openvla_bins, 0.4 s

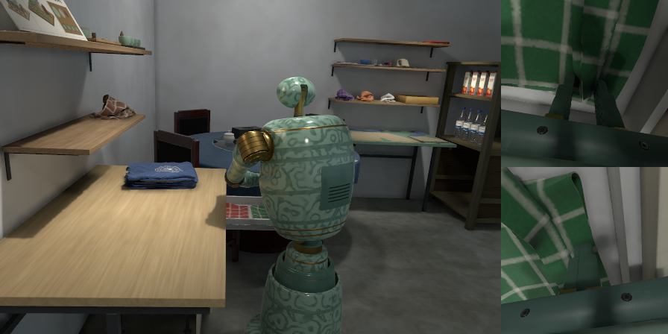R 168 243 2078, -7 96 26, 100 5 6, 0. L 143 267 1954, -5 96 26, 100 4 6, 26. Base. Camera 1397, 5 -96 -26

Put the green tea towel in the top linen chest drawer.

128 128 128 128 128 128 0 133 128 128 128 128 128 21 128 128 128
